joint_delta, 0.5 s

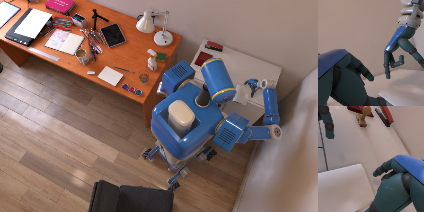R joints 49 38 -45 93 72 -72 -12, 561 -53 859, -12 -7 -99, 43 89 -12, 72, tips 15 -12 123, 16 106 123, 6 44 74. L joints -3 26 -55 129 -61 -59 97, 442 23 867, 71 -35 -61, -70 -32 -64, 24, tips 15 -20 124, 15 -74 125, 6 -44 74. Torso joints 578. Base. Camera -474 -287 2389, 25 33 -91, 78 -63 -1

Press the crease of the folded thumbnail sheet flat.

R560451510287657412182501i500500500m500500501 L483435408391259489589501t500500500m500500500 B500500500
